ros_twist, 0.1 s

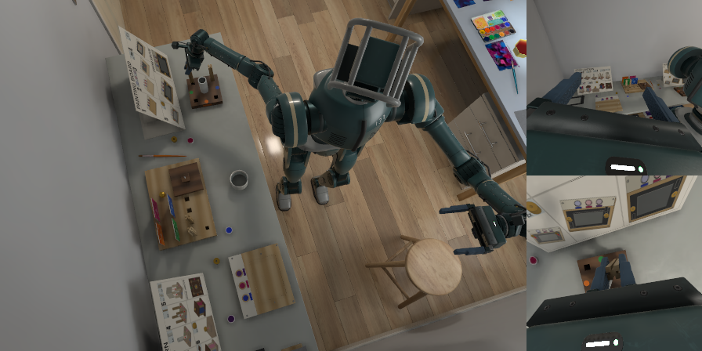R -433 -555 138, 1 -41 -91, -100 -3 0, 17. L 503 140 578, -9 -99 -7, -97 11 -24, 110. Base. Camera 561 -428 1571, -29 8 -95, 18 98 3

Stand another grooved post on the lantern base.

right_twist: {linear: {x: -0.001, y: -0.001, z: -0.043}, angular: {x: 0.00, y: 0.00, z: 0.00}}
right_gripper: {position: 0.000}
left_twist: {linear: {x: 0.000, y: 0.000, z: 0.000}, angular: {x: 0.00, y: 0.00, z: 0.00}}
left_gripper: {position: 0.110}
cmd_vel: {linear: {x: 0.000, y: 0.000}, angular: {z: 0.00}}
